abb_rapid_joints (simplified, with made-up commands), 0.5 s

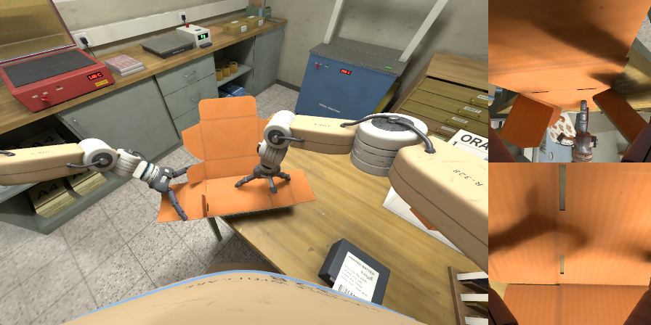R joints 78 0 -100 64 -70 -14 54, 438 -71 856, 14 3 -99, -15 99 1, 126, tips 0 -102 126, 0 102 128. L joints 73 46 -107 84 -31 28 -49, 391 184 877, -2 -72 -70, 100 -2 -1, 126, tips 0 101 126, 0 -102 129. Torso joints 569. Base. Head 0 52. Camera 90 3 1432, 62 0 -79, 0 -100 0
T_ROB_R: MoveAbsJ [77.5,0.1,-100.0,63.7,-69.9,-13.8,54.3], v10, fine, tool0;
T_ROB_R: g_MoveTo 126.1;
T_ROB_R: Set_thumb [0.0,-101.7,126.1];
T_ROB_R: Set_index [0.0,102.3,128.4];
T_ROB_L: MoveAbsJ [73.1,46.3,-107.1,83.9,-30.9,28.0,-48.6], v10, fine, tool0;
T_ROB_L: g_MoveTo 126.1;
T_ROB_L: Set_thumb [0.0,101.5,126.4];
T_ROB_L: Set_index [0.0,-102.2,128.6];
Set_torso [568.8];
Set_base [0.0,0.0,0.0];
Set_head [0.1,51.7];

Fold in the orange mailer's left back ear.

T_ROB_R: MoveAbsJ [76.4,-0.5,-101.0,62.4,-68.8,-14.1,53.4], v20, fine, tool0;
T_ROB_R: Set_thumb [0.0,-94.2,131.5];
T_ROB_R: Set_index [0.0,92.6,135.2];
T_ROB_L: MoveAbsJ [68.9,43.4,-104.0,84.9,-27.1,26.4,-46.9], v100, fine, tool0;
T_ROB_L: Set_thumb [0.0,101.6,126.3];
T_ROB_L: Set_index [0.0,-102.1,128.6];
